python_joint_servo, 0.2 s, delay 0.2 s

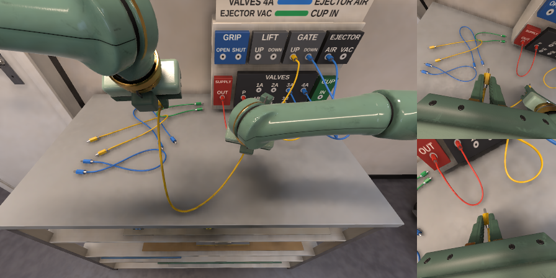R joints 102 29 -99 116 88 -110 142, 536 -115 909, 55 -16 -82, -27 -96 0, 12. L joints 131 32 -98 123 112 -104 128, 498 105 1073, 58 4 -81, 7 -100 0, 13. Torso joints 251. Base. Head 0 46. Camera 184 0 1287, 69 0 -72, 0 -100 0
right.servo_j([1.773, 0.498, -1.736, 2.019, 1.530, -1.924, 2.470])
right.gripper.move(0.012)
left.servo_j([2.282, 0.558, -1.712, 2.140, 1.951, -1.809, 2.228])
left.gripper.move(0.013)
torso.move(0.251)
base.move(0.000, 0.000, 0.000)
head.move(0.000, 0.803)

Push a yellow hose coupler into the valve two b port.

right.servo_j([1.924, 0.646, -1.595, 2.181, 1.703, -1.890, 2.187])
right.gripper.move(0.000)
left.servo_j([2.208, 0.649, -1.675, 2.184, 1.871, -1.761, 2.072])
left.gripper.move(0.000)
head.move(0.000, 0.801)
